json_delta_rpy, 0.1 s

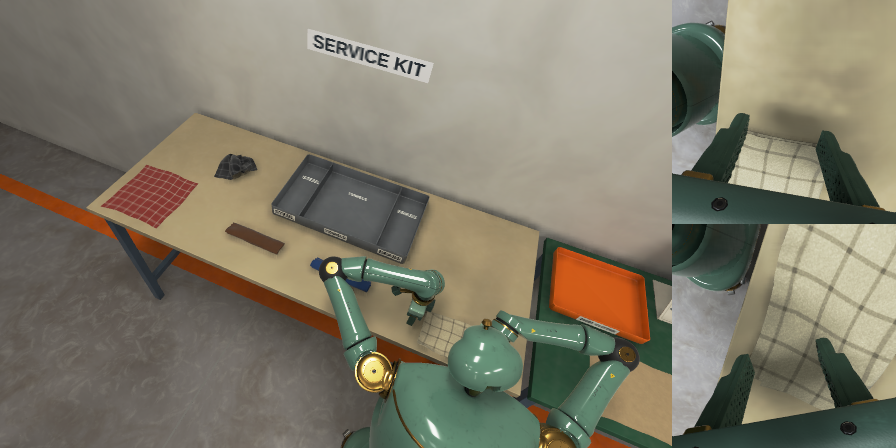R 376 -73 62, -2 -1 -100, 83 56 -2, 55. L 408 175 90, 1 0 -100, 100 -3 1, 60. Base. Camera -253 277 1287, 59 18 -78, 37 -93 7

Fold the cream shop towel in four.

{"right": {"position": {"x": 2.9, "y": 3.6, "z": 1.9}, "rotation": {"roll": 0.1, "pitch": -0.2, "yaw": 3.8}, "grip": 0.52}, "left": {"position": {"x": 1.3, "y": 6.8, "z": 5.6}}}
